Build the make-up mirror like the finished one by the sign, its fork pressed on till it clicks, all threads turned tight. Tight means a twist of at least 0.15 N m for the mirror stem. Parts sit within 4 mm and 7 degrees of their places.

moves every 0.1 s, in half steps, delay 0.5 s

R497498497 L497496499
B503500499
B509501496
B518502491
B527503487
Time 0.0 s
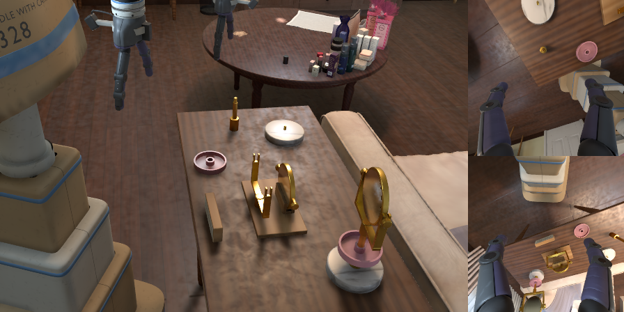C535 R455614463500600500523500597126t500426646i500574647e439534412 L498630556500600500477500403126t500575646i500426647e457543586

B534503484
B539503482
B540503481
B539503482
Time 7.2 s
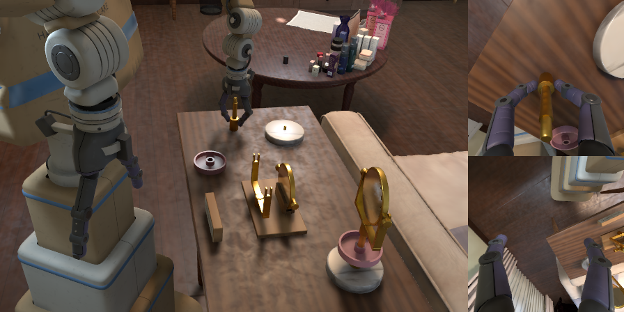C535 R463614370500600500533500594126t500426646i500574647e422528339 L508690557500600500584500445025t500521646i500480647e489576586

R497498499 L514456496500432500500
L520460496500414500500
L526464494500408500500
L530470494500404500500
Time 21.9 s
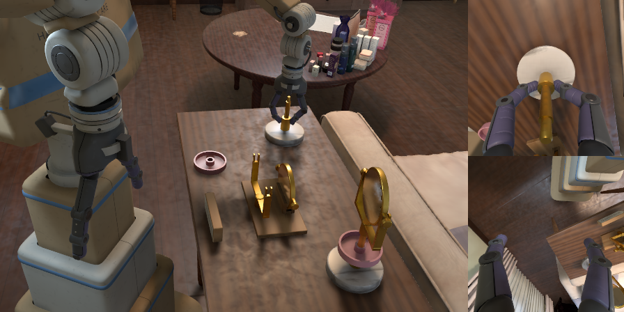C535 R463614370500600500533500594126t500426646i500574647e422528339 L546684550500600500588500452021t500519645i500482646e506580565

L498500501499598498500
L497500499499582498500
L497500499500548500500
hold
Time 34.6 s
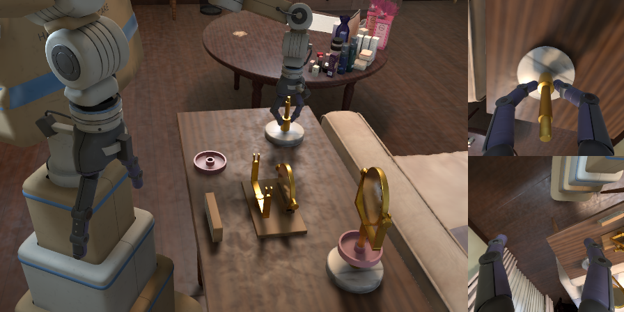C535 R463614370500600500533500594126t500426646i500574647e422528339 L546684550500600500403500476021t500519646i500481646e499596566

L498500501500614500500
L497500499500612500500
L497498499500614500500
L497500499500612500500
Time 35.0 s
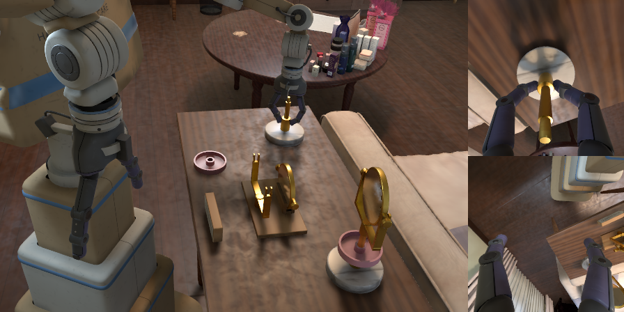C535 R463614370500600500533500594126t500426646i500574647e422528339 L546684550500600500416500554021t500518645i500481646e500594566

L499500498499614498500
L497500499499614498500
L497500499502614499500
L497498497502612499500
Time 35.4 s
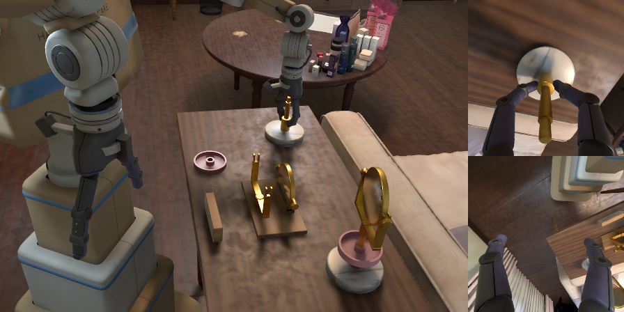C535 R463614370500600500533500594126t500426646i500574647e422528339 L546684550500600500470500595021t500518645i500481646e501591566

L497500497500612500500
L497500497500616500500
L497500497500612500500
L497500497500612500500
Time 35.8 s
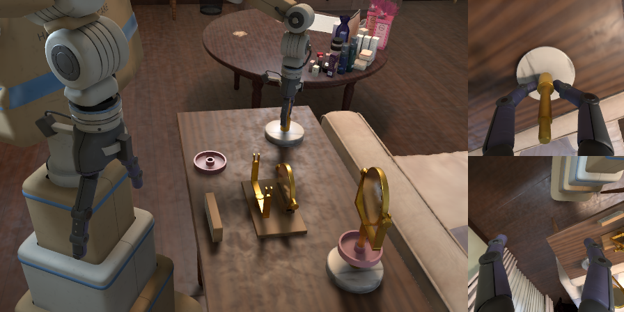C535 R463614370500600500533500594126t500426646i500574647e422528339 L546684551500600500548500588021t500518645i500481646e502589567

L495500498500612500500
L495500498500614500500
L495500498500614500500
L495500498500614500500
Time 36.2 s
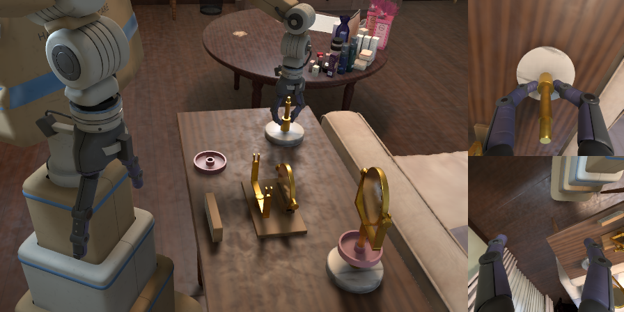C535 R463614370500600500533500594126t500426646i500574647e422528339 L546684551500600500599500517021t500518645i500481646e503586567

L495500498500614500500
L495500498500612500500
L496500500499610498500
L494500500499600498500
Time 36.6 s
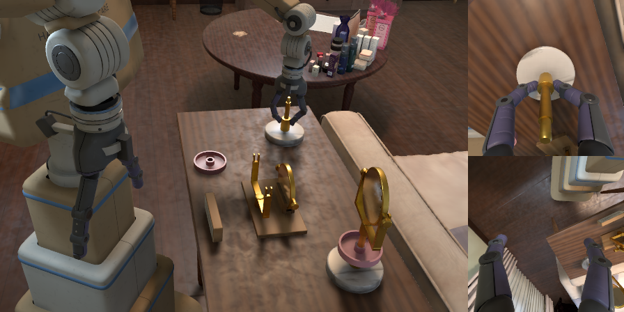C535 R463614370500600500533500594126t500426646i500574647e422528339 L546684550500600500586500449021t500518645i500481646e504584566

L494500500500580500500
L496500500500550500500
L496500500500520500500
hold
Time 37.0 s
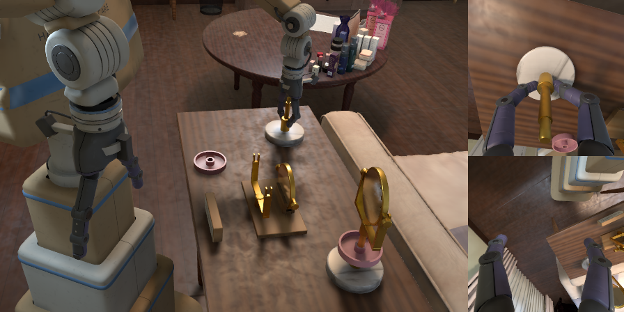C535 R463614370500600500533500594126t500426646i500574647e421528339 L546684550500600500523500403021t500518645i500481646e505581566

hold
L496498500500496500500t500487495i500521492
L496498500500484500500t500499500i500501500
L496498500501448502500t500502500i500498500
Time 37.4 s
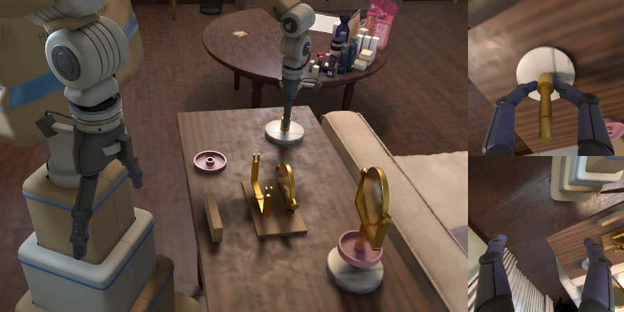C535 R463614370500600500533500594126t500426646i500574647e421528339 L546684550501600500484500401021t500518645i500481646e506580566

L496498500501410502500t500504500i500496500
L496498500500388500500t500506500i500495500
L498496501499382498500t500506500i500495500
L498494501500384500500t500504500i500497500
L497494499500384500500t500501500
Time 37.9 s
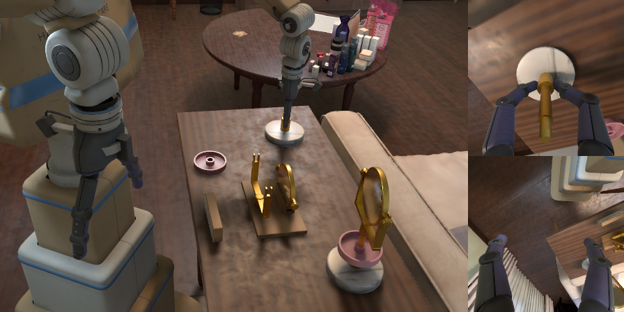C535 R463614370500600500533500594126t500426646i500574647e422528339 L546684550501600500492500400023t500520646i500480646e505580566

L497496497500384500500
L496496500500386500500
L498496501500384500500
L498496501500384500500
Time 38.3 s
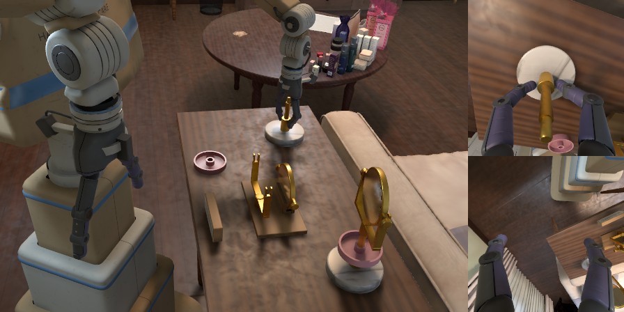C535 R463614370500600500533500594126t500426646i500574647e421528339 L546684550500600500564500423035t500526646i500475646e504583566

L497496499500386500500
L497496499500384500500
L497496499500384500500
L497496499500384500500
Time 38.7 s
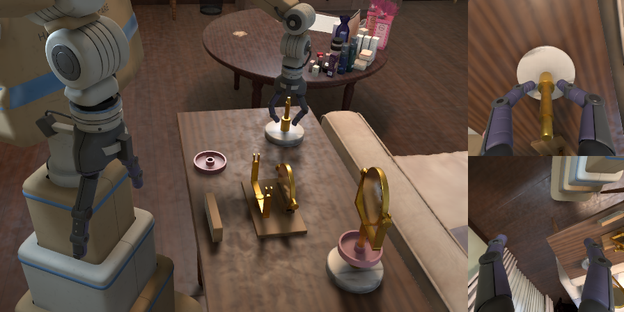C535 R463614370500600500533500594126t500426646i500574647e421528339 L546684550500600500600500506036t500526646i500474646e503586567

L496498500500386500500
L497498499500384500500
L497496497500386500500
L497496497499386498500
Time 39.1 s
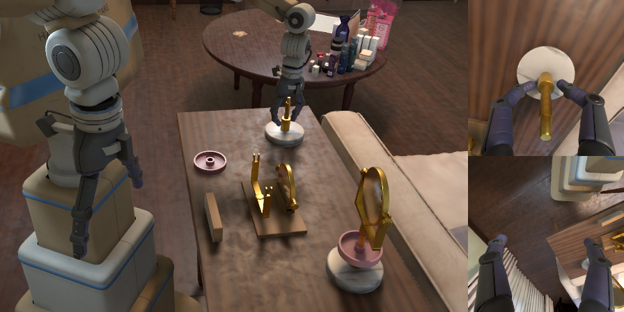C535 R463614370500600500533500594126t500426646i500574647e422528339 L546684550500600500571500570036t500526646i500474646e502589567

L498496501499386498500
L498496501500386500500
L496498500500386500500
L497498499500384500500
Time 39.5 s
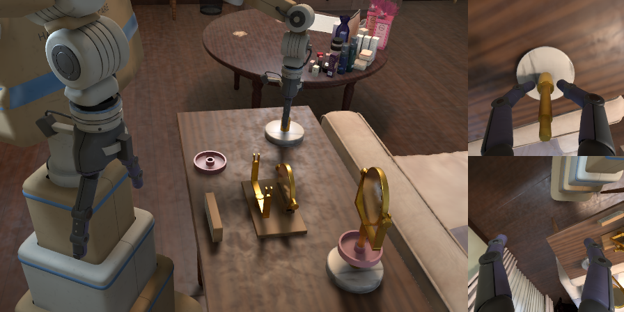C535 R463614370500600500533500594126t500426646i500574647e422528339 L546684550500600500497500600036t500526646i500474646e501592566

L497496499500384500500e500506494
L497496499500392500500
L497496499499428498500
hold
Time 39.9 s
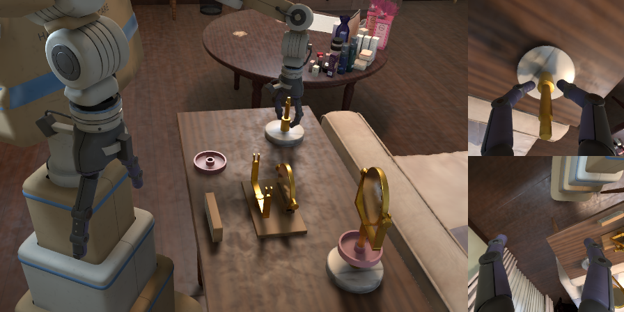C535 R463614370500600500533500594126t500426646i500574647e422528339 L546684550500600500425500566036t500526646i500474646e499595566

hold
L497496499500500500500
hold
hold
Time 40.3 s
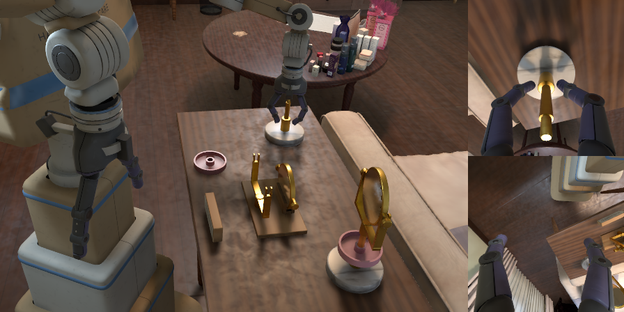C535 R463614370500600500533500594126t500426646i500574647e421528339 L546684550500600500400500492036t500526646i500474646e499596566

Lt500495500i500505500
L496496500500502500500
L496496502500506500500
L498496501500510500500t500495500i500505500
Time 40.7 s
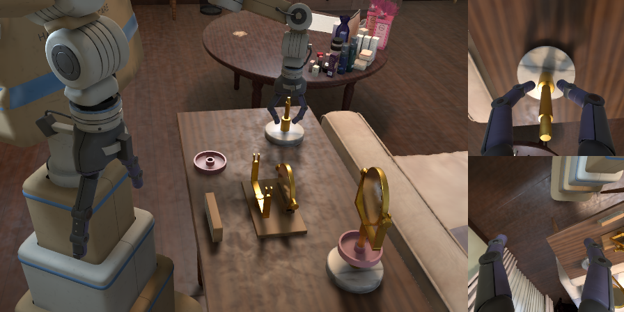C535 R463614370500600500533500594126t500426646i500574647e421528339 L546684550500600500401500489036t500526646i500474646e499596566

L497496499500514500500i500505500
L497500499500526500500t500501500
L497504499500544500500t500484493i500524490
L497508499500572500500t500468482i500544472
L497508499500596500500t500457470i500554453
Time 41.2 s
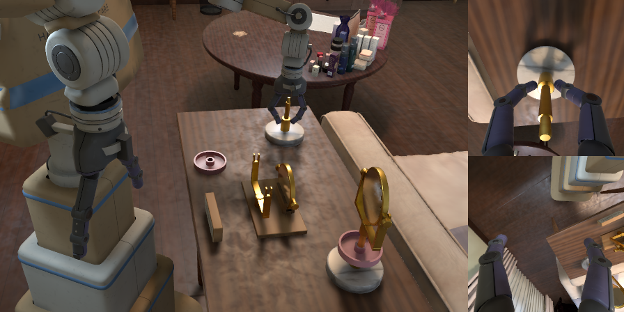C535 R463614370500600500533500594126t500426646i500574647e421528339 L546684550500600500400500492027t500522646i500478646e499596566

L497506499500608500500t500458472i500553455
L497506499500610500500
L497506499500610500500
L497506499500608500500t500460473
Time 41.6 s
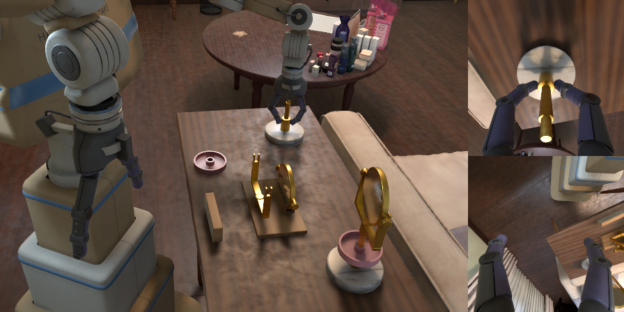C535 R463614370500600500533500594126t500426646i500574647e421528339 L546685550500600500401500516022t500520645i500482646e499596565

L497506499500610500500
L497506499500612500500
L497506499500610500500
L497506499500610500500
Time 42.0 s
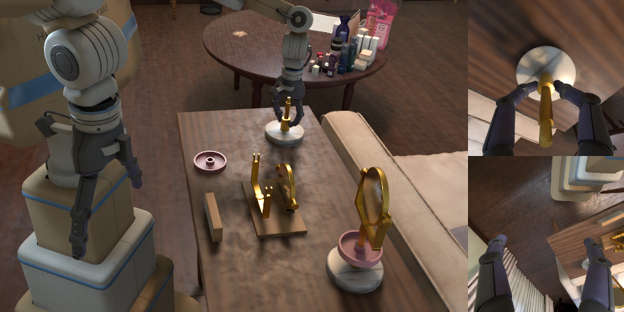C535 R463614370500600500533500594126t500426646i500574647e422528339 L546685550500600500446500584020t500518644i500482645e501593565

L497506499500610500500
L496506500500610500500
L496506500499610498500
L496508500499612498500
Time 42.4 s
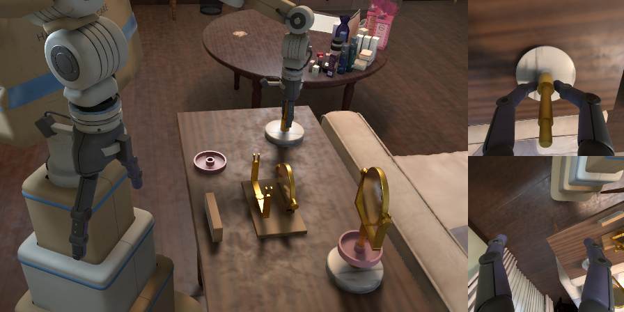C535 R463614370500600500533500594126t500426646i500574647e422528339 L546685550500600500512500599020t500518644i500482645e502591566

L496508500502612499500
L496506500502610499500
L497506499500610500500
L497508499500606500500
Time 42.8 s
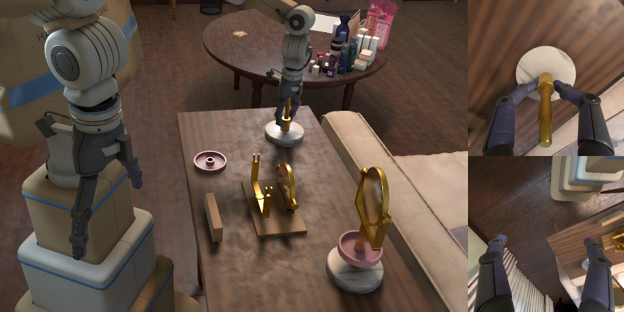C535 R463614370500600500533500594126t500426646i500574647e422528339 L546685550500600500583500555020t500518644i500482645e502589566

L496508500500596500500
L496508500500584500500
L496506502500572500500
L496506502499560498500
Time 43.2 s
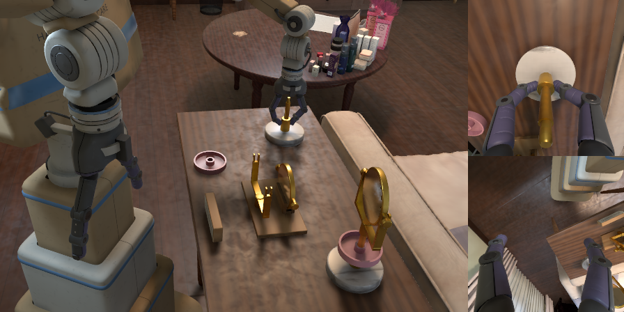C535 R463614370500600500533500594126t500426646i500574647e422528339 L546685550500600500599500489020t500518644i500482645e504586566

L496508502499540498500
L498498501500492500500
hold
hold
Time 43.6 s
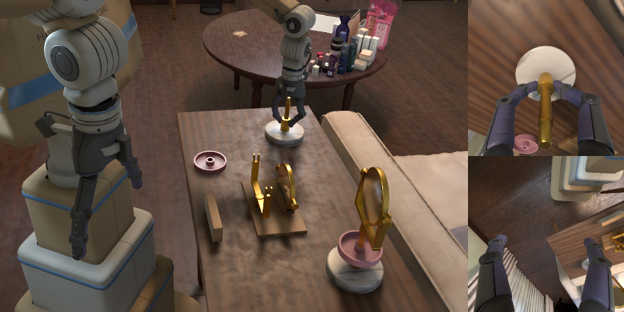C535 R463614370500600500533500594126t500426646i500574647e422528339 L546685550500600500573500432020t500518644i500482645e505584565

hold
L496498500500500500500
Lt500469483i500545470
L496496500t500488496i500518494
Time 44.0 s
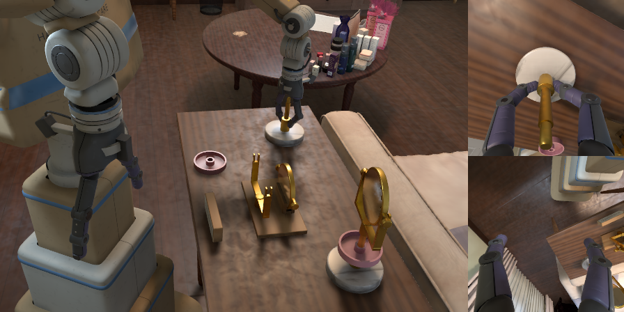C535 R463614370500600500533500594126t500426646i500574647e422528339 L547685550500600500564500423020t500518644i500482645e505584565

L496494500t500501500i500499500
L496492500t500503500i500498500
L496488500t500504500i500496500
L497474499t500518500i500482500
L497458497t500534500i500469500
